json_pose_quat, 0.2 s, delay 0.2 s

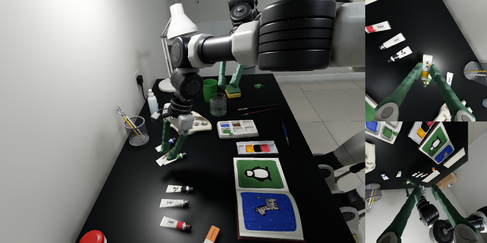R 566 12 249, 22 75 -62, -80 50 33, 30. L 762 163 81, 32 15 -94, 69 -72 12, 21. Camera 597 687 582, 16 -80 -58, -99 -12 -11
{"right": {"position": [0.566, 0.012, 0.249], "rotation": [0.282, -0.371, 0.820, 0.332], "gripper": 0.030}, "left": {"position": [0.762, 0.163, 0.081], "rotation": [0.009, -0.910, -0.376, -0.178], "gripper": 0.021}}

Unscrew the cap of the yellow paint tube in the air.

{"right": {"position": [0.569, 0.032, 0.245], "rotation": [0.222, -0.263, 0.872, 0.349]}, "left": {"position": [0.714, 0.154, 0.119], "rotation": [-0.052, -0.861, -0.492, -0.120], "gripper": 0.017}}
